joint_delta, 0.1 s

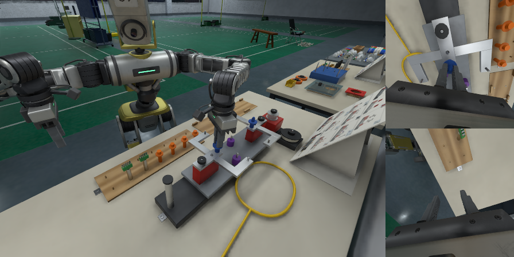R joints 100 80 -76 120 -76 109 -52, 330 -339 224, 0 1 -100, 100 9 0, 50. L joints 95 24 -85 77 -87 98 -48, 517 114 174, 0 1 -100, -98 18 0, 13. Torso joints 341. Base. Camera 879 -180 559, -72 38 -58, 47 88 1

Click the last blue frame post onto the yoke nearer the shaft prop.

R500499500499500500500500 L496501498501498496500487 B500500500
